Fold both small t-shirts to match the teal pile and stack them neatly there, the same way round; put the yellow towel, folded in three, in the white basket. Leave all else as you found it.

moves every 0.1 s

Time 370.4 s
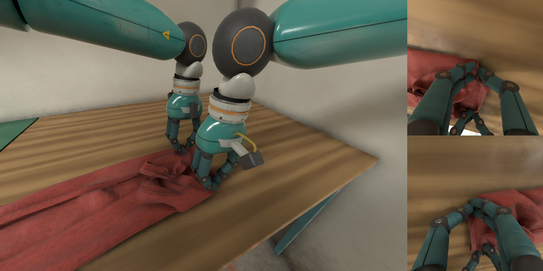C535 R505558295488599495411487457000t500489645i512501646m488503646e585487287 L488559322489599493583513555000t500511646i512493647m488494647e438481280 E494534

hold
hold
R500500499500500498500m500479489 L498500499501500499500
R499496498501500497500 L496496499502501498500
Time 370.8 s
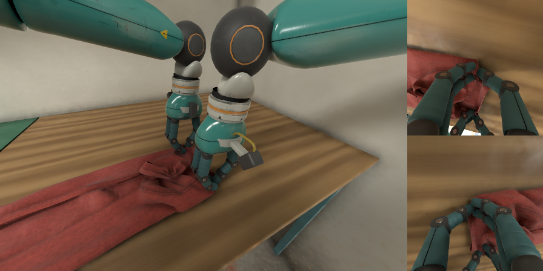C535 R505558294489599495411488457000t500490645i512501646m488502646e584487287 L487558322490599494583512555000t500511646i512493647m488494647e437481280 E494534

R497491497502499495500 L494491498503501496500
R495487496503498494500 L493487498503501494500
R492485494503498494500 L492485496503502494500
R491483494503498494500 L491484495503502495500
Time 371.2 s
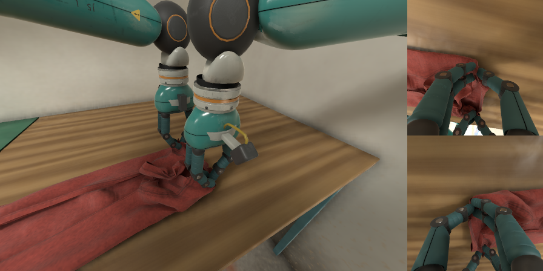C535 R503552292497600499411497454000t500490645i512501646m488502646e579483289 L484552321497600499585503553000t500511646i512493647m488494647e428478279 E494534

R491482493 L490483496502501496500
R490483493 L490483495
R490484493 L490484494
R490484493499499499500 L490484495
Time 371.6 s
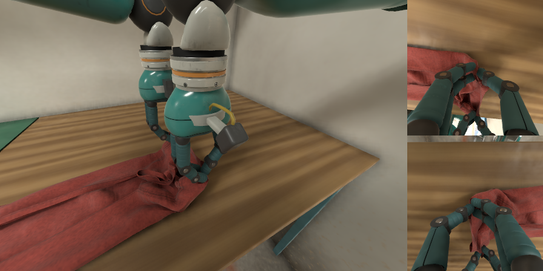C535 R499545290500600500412500453000t500490645i512501646m488502646e574479291 L480545319500600500585500553000t500511646i512493647m488494647e419474277 E494534

R489484493 L489485495500501500500
R489484493 L488485494
R488485493e489489503 L488485493
R488485493500499500500 L488485494
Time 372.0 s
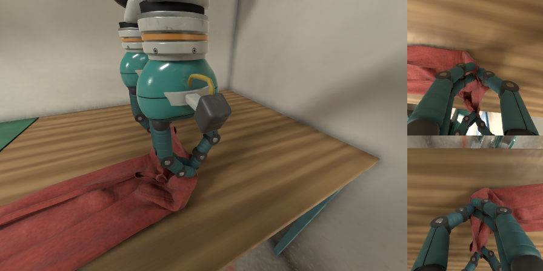C535 R494538287500600500412500453000t500490645i512501646m488502646e569475292 L475538316500600500586500552000t500511646i512493647m488494647e413470276 E494534

R488485493 L488486494
R487485492 L488486493
R487485492 L487486492
R486486492 L486486492
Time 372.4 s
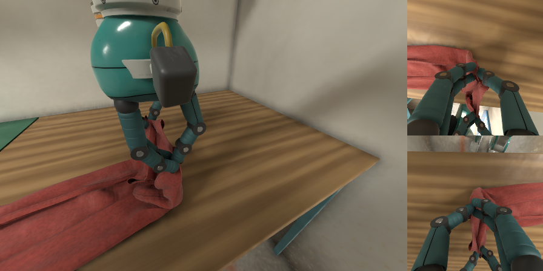C535 R488531283500600500412500452000t500490645i512501646m488502646e563472293 L470532313500600500586500552000t500511646i512493647m488494647e407466273 E494534

R486486492500499500500 L486487492
R485486491 L487487492499501500500
R485486491 L486487492
R484487491 L485488492
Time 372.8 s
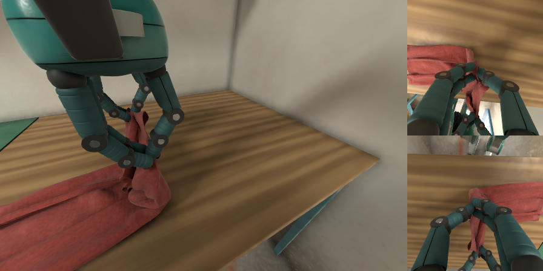C535 R482525279500600500413500451000t500490645i512501646m488502646e556468293 L464526310500600500586500551000t500511646i512493647m488494647e401462270 E494534

R484488492 L485489490
R483488491500499500500 L485489490
R483488490 L485489490
R483488491 L484490490
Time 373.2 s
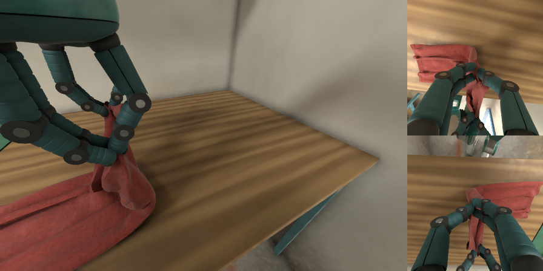C535 R475520275500600500413500450000t500490645i512501646m488502646e548465292 L457521305500600500586500551000t500511646i512493647m488494647e395459265 E494534

R484490492 L485492490500501500500
R486492493 L488493492
R489495494500499501500 L491495494
R492496496 L494497496
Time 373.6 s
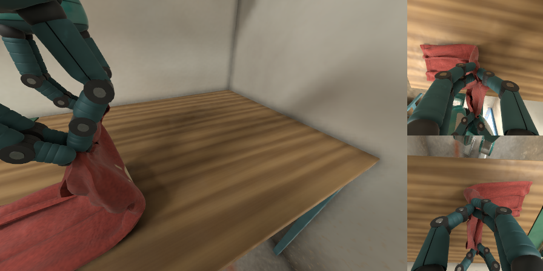C535 R469517273500600500414500450000t500490645i512501646m488502646e542463291 L452519302500600500586500550000t500511646i512493647m488494647e390457261 E494534

L497499497
L499499499
hold
R500500500
hold
hold
Ri500479488
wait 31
R501500501 L501500501 B500500501
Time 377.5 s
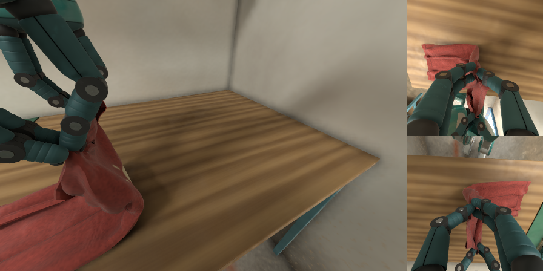C535 R468516272499600500414500450000t500490645i512501646m488501646e541463291 L452518302500600500586500550000t500511646i512493647m488494647e389457260 E494534

R503500502500501500500 L504500503 B499501503
R505500504500502500500 L507500505500501500500 B497502506
R507500506500502500500 L509500507500502500500 B496504509
R510500508500502499500 L511500509500503500500 B495504511
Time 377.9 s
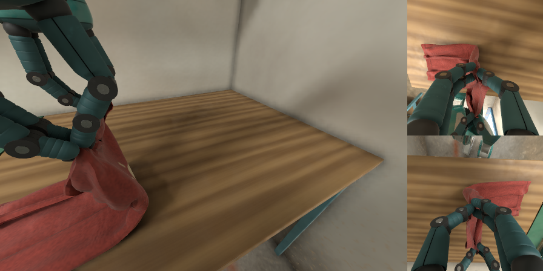C535 R470516274499600500413499451000t500490645i512501646m488501646e543463291 L454518304500600500587500549000t500511646i512493647m488494647e391458262 E494534

R511500509500503499500 L514500511500503500500 B494505513
R514500511500503500500 L517500513500503500500 B493506516
R516500512500504500500 L519500514501503500500 B492507518
R516500512500504500500 L520500515501504500500 B491507519
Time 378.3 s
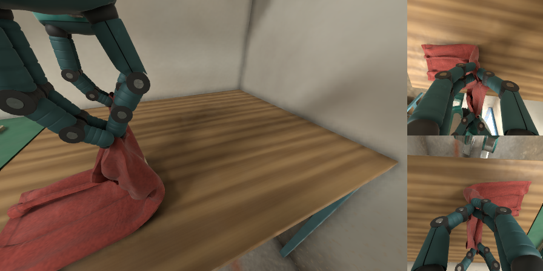C535 R476516279500600500410500456000t500490645i512501646m488501646e549464293 L461518309500600500589500545000t500511646i512493647m488494647e399458268 E494534

R518500513500504500500 L522500515500504500500 B491507521
R520500514500504500500 L525500516500504500500 B491507522
R521500514500505500500 L526500517501505500500 B490508523
R521500514500505500500 L526500516501505500500 B489509523
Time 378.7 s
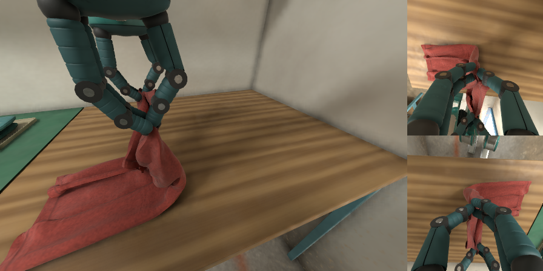C535 R484516284500600500408500461000t500490645i512501646m488501646e558464293 L472518316500600500592500539000t500511646i512493647m488494647e409459274 E494534

R521499513500505500500e523497500 L526500515500505500500 B489509524
R521499512500504500500e523496499 L526499514500504500500 B490508523
R522500513500504500500 L527499515501504500500 B490508522
R522501513500504500500 L527500514501505500500 B490508522
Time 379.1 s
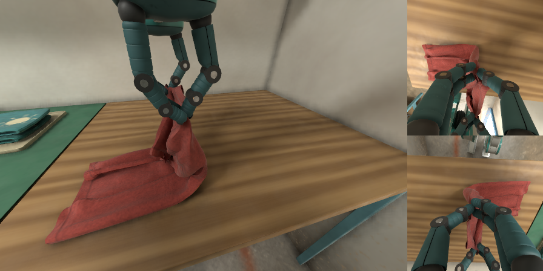C535 R494516290499600500405500468000t500490645i512501646m488501646e569463293 L483518322500600500594500533000t500511646i512493647m488494647e422460279 E494534

R520501511500504499500 L525501512500505500500 B491507521
R518499509500504499500 L522500511500504499500 B491507520
R517500509500504500500 L521500511500503499500 B492507518
R515500508500504500500 L519500509501503500500 B493506516
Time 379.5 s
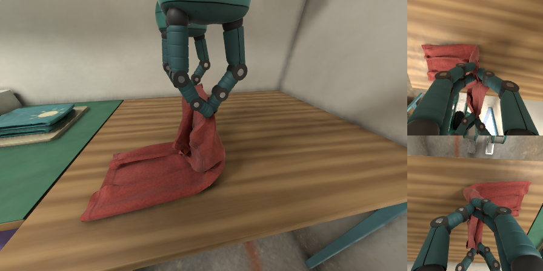C535 R502516295500600500404500473000t500490645i512501646m488501646e576463292 L493519327500600500596500527000t500511646i512493647m488494647e434461281 E494534

R513500506 L516499507 B494505513
R511500505500502500500 L514500506500502500500 B495504511
R508500504 L511500504500502500500 B496503508
R505500503500501500500 L507500503 B498502506
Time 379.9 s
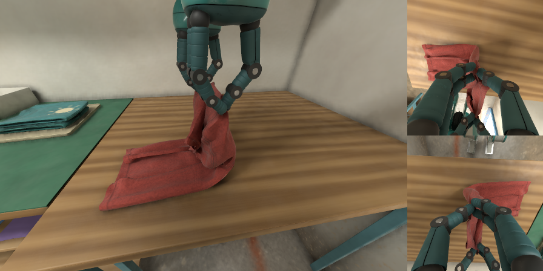C535 R507516297500600500403500477000t500490645i512501646m488501646e581463291 L499518330500600500597500523000t500511646i512493647m488494647e441460282 E494534

R503500501 L503500502
hold
hold
hold
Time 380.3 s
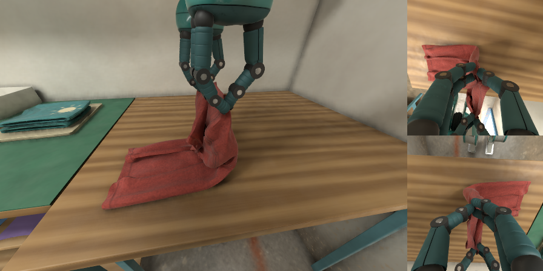C535 R507516297500600500403500477000t500490645i512501646m488501646e582463291 L500518330500600500597500523000t500511646i512493647m488494647e442460281 E494534

R500500500
L500500500
hold
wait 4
R498502499 L498501499
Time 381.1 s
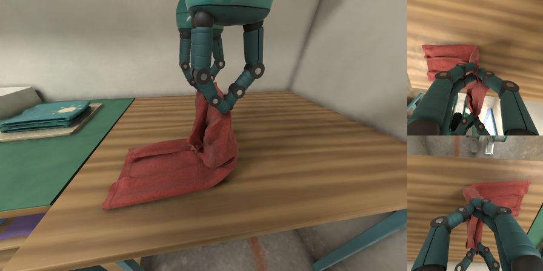C535 R507516297500600500403500477000t500490645i512501646m488501646e582463291 L500518330500600500597500523000t500511646i512493647m488494647e442460282 E494534

R495503498 L495503499
R492506498 L491506498
R489508497 L489508497
R487510496 L487509497
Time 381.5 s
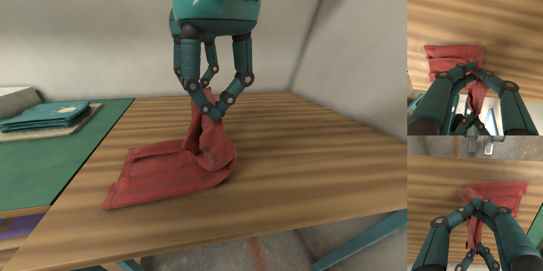C535 R504519296500600500403500477000t500490645i512501646m488501646e579465292 L496521329500600500597500523000t500511646i512493647m488494647e439462281 E494534

R485511496 L486510497
R484512495 L486511496
R484512495 L485512495
R485511496 L484511496
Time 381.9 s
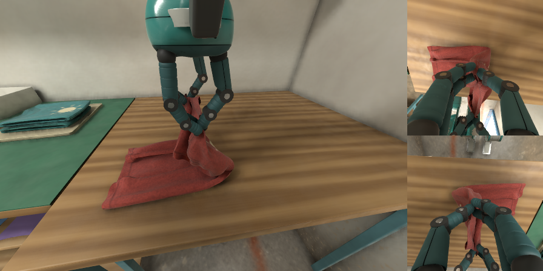C535 R497524294500600500403500477000t500490645i512501646m488501646e572468293 L490526327500600500597500523000t500511646i512493647m488494647e432464281 E494534

R485512496 L485512496
R485513495 L485512497
R485512495 L485512496
R485512496 L485511496499501500500
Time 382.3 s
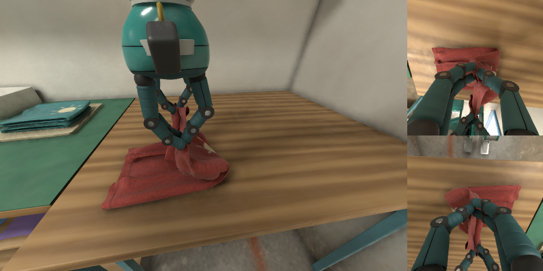C535 R490529292500600500403500477000t500490645i512500646m488501646e566471293 L483531326500600500597500523000t500511646i512493647m488494647e425466279 E494534

R485512496 L486511496
R485513496 L486512496
R485513496 L485513496
R485513496 L485512497
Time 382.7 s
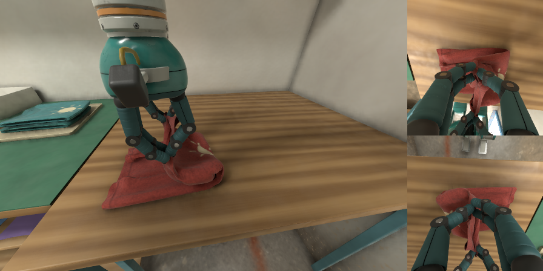C535 R484535290500600500403500477000t500490645i512500646m488501646e559475293 L477536324500600500597500522000t500511646i512493647m488494647e419469278 E494534

R485513496 L486512497
R485513496 L486512497
R485513497 L486512496
R485513497 L485512496
